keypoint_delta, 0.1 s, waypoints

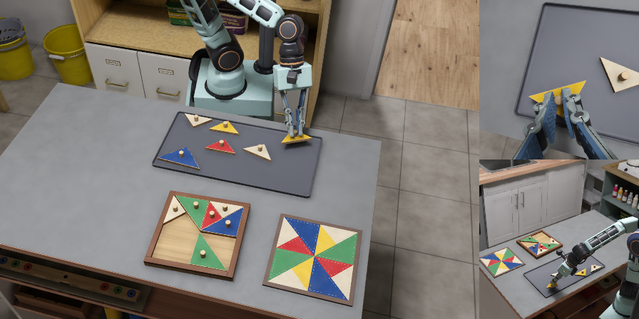R 149 1012 1002, 8 89 -45, -98 0 -18, 11. Camera 1074, -1 75 66, 100 1 0

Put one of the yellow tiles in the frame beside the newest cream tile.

R466478468490499497512500502
